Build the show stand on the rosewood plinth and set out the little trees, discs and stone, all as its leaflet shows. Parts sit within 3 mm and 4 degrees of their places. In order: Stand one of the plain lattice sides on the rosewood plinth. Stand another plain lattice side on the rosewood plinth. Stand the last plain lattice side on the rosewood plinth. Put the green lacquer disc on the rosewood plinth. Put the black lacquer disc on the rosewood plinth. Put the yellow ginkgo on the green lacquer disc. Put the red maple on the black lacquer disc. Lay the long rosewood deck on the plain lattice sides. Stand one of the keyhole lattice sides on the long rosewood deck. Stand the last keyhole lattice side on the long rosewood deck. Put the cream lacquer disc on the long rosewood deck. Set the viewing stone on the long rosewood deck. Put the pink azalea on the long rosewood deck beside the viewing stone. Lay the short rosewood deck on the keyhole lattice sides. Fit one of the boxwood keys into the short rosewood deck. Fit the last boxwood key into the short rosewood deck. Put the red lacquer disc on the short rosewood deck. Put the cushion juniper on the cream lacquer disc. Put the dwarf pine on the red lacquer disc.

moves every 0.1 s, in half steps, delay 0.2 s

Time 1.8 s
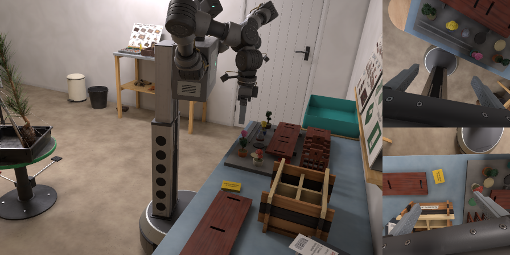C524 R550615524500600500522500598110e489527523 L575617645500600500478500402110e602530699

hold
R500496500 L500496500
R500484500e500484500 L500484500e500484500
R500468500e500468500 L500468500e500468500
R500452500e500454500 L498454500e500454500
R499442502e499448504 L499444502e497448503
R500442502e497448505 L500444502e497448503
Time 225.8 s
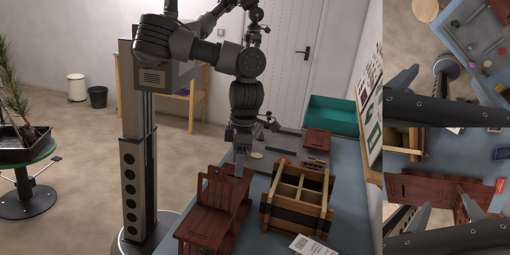C524 R534620440500600500494500400066e477534449 L579585661500600500519500402110e559510720

R503498505 L500500506 B501500552
R505498505 B501500563
B501500571
R500498502 B501500577
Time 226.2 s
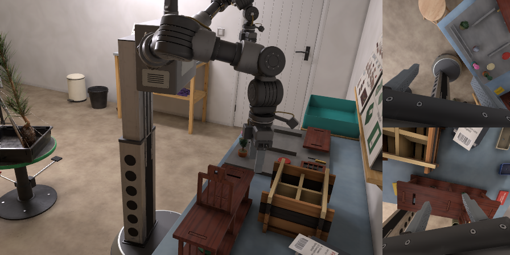C524 R554620449500600500506500400066e499534452 L572585674500600500530500405110e542510732

B501500579
L498500500 B501500579
B501500577
B500500571
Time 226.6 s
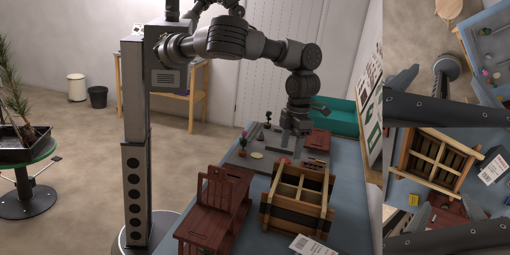C524 R586620472500600500527500404066e533534463 L555585696500600500550500414110e513510746

B500500564
B501500553
B501500541
R499502496 B500500527
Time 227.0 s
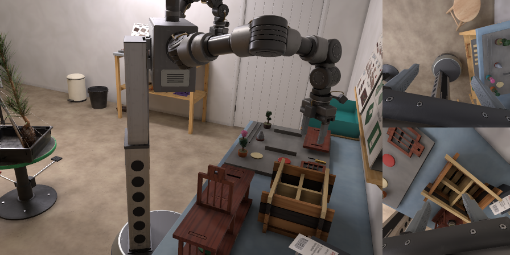C524 R612620501500600500547500412066e558534478 L534585713500600500567500426110e486510752

L503500495 B500500513
R496500493 L503498495
hold
R500500498
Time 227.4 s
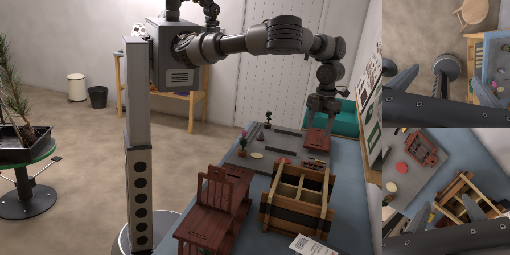C524 R617620509500600500552500414066e564534483 L529585716500600500571500430110e479510753

hold
hold
hold
hold
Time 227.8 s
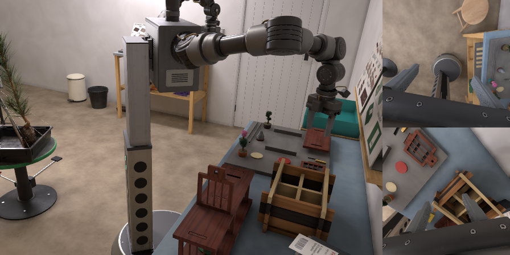C524 R617620508500600500552500414066e564534482 L529585716500600500571500430110e479510753

hold
R503512503500496500500
R509526512500490500500
R517552525500482500500
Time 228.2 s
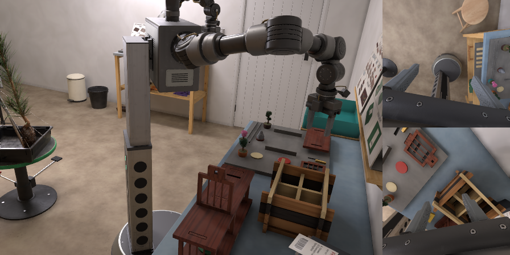C524 R617620508500600500552500414066e564534483 L529585716500600500571500430110e480510753

R525574535500474500500e538544525
R529596542500466500500e545566530
R532604543500464500500e546572536
R532608545502462500500e546568544
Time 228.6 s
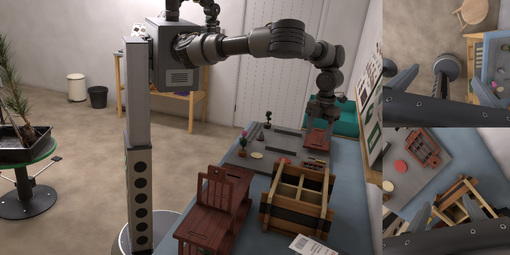C524 R621634514499600500565500424066e571542488 L529585716500600500571500430110e479510753

R532606545501464498500e543564549
R530606544501464498500
R529600542500466498500
R526588537500472498500e529566550
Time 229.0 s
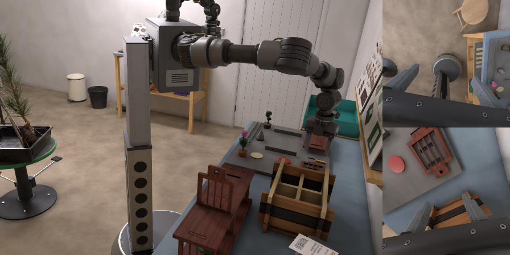C524 R626652522499600500580500440066e580555498 L529585716500600500571500430110e479510753

R523572531501476498500
R513550519502484500500
R509530510500490500500
R503514505500496498500
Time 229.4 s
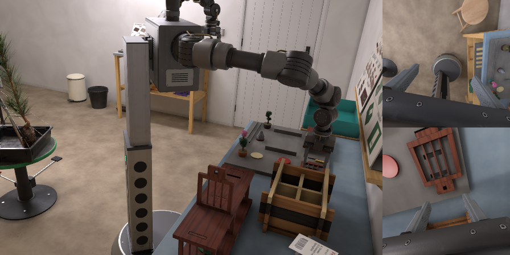C524 R631669528500600500590500456066e585565507 L529585716500600500571500430110e480510753

hold
hold
R502498500500500500500
hold
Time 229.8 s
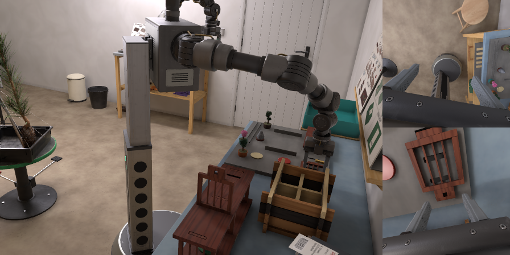C524 R632672529500600500591500459066e586567508 L529585716500600500571500430110e480510753

hold
R498512500
R496526501
R494544500
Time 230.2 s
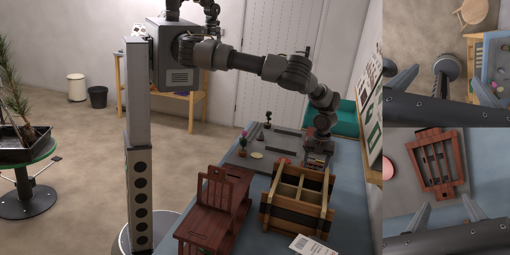C524 R632672529500600500591500459066e586567508 L529585716500600500571500430110e480510753

R494552500
R496544501
R498530500
R500514500
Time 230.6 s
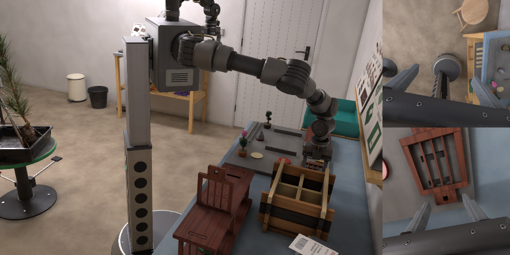C524 R631681529500600500591500459066e586573510 L529585716500600500571500430110e480510753

hold
R500500500
R500500500500500500460
R500500500500500500460
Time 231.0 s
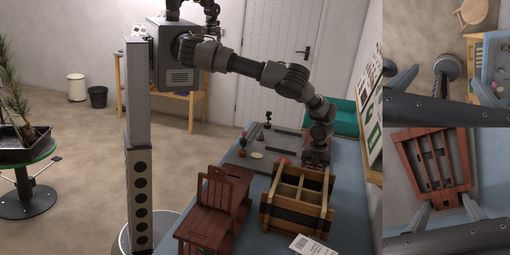C524 R631683529500600500591500459066e586574511 L529585716500600500571500430110e480510753

R500500500500500500460
R500500500500500500460
R500500500500500500490
R500500500500500500490
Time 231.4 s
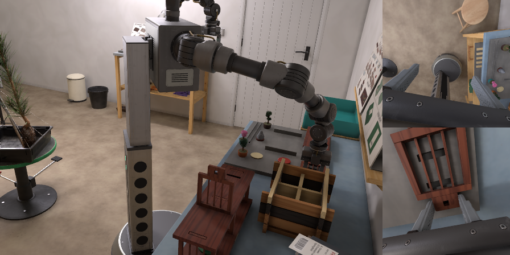C524 R631683529500600500591500459050e586574511 L529585716500600500571500430110e480510753

R500500500500500500490
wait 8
R498492500500502500500
R496488501500506500500
R493488504500514500500
R487494507500522500500
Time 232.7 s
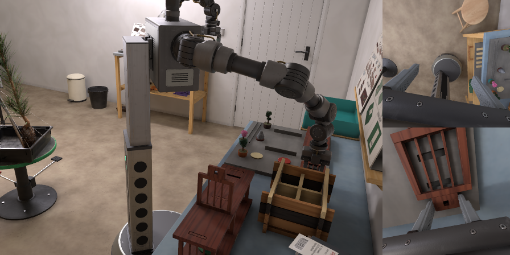C524 R631682530500600500590500457050e586574510 L529585716500600500571500430110e480510753

R484496510500532500500
R480500511500538500500
R479500514502540500500
R479500514502540500500
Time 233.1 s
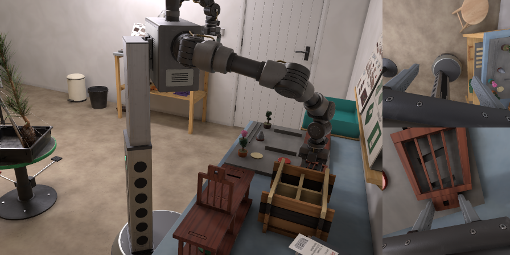C524 R628681531500600500580500440050e585574508 L529585716500600500571500430110e480510753

R478498512500538500500
R479500514500540500500
R477500514500540500500
R479500514500540500500
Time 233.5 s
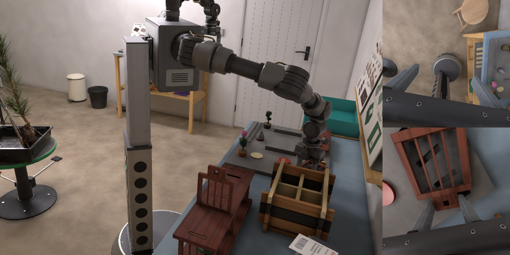C524 R624681534500600500561500421050e583575505 L529585716500600500571500430110e480510753

R478500512500540500500
R479500514500540500500
R479498514500540500500
R479498514500540500500
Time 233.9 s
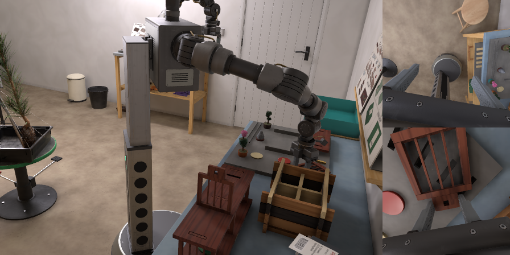C524 R619681536500600500537500407050e582576503 L529585716500600500571500430110e480510753

R479500514500540500500
R479500514500540500500
R479500514500540500500
R478500512502538500500
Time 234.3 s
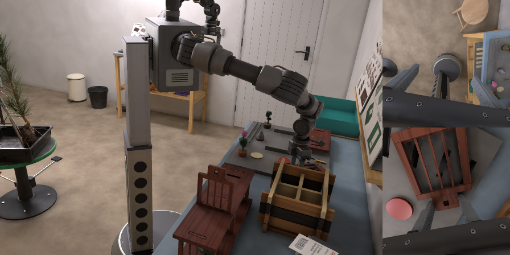C524 R615681539500600500507500400050e581578502 L529585716500600500571500430110e480510753

R480500511500538500500e497502495
R480498511500534500500e500500498
R486498512500528500500
R489500507500520500500
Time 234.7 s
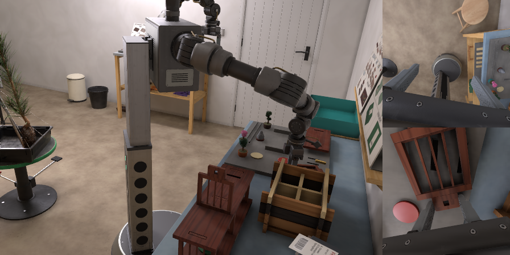C524 R611681542500600500482500402050e580579501 L529585716500600500571500430110e479510753

R493506504500512500500
R496512501500506500516
hold
R500504500
